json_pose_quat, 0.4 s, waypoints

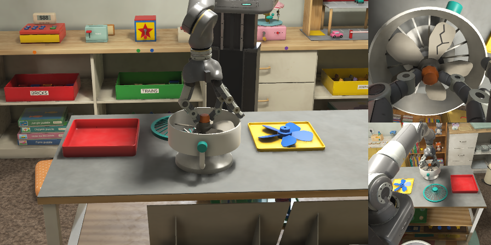R 795 77 156, -3 4 -100, -49 87 5, 24, tips 0 -24 176, 30 95 176, 0 23 178, -30 103 174. Base. Camera 2265 426 747, -89 -25 -38, -27 96 -1
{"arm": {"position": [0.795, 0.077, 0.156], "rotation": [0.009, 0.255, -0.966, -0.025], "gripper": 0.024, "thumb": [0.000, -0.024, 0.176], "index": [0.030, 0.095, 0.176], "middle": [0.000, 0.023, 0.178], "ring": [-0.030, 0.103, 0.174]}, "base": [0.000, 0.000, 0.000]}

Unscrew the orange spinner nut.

{"arm": {"position": [0.796, 0.077, 0.158], "rotation": [0.008, 0.252, -0.967, -0.025], "gripper": 0.032, "thumb": [0.000, -0.029, 0.175], "middle": [0.000, 0.028, 0.178], "ring": [-0.030, 0.102, 0.175]}}
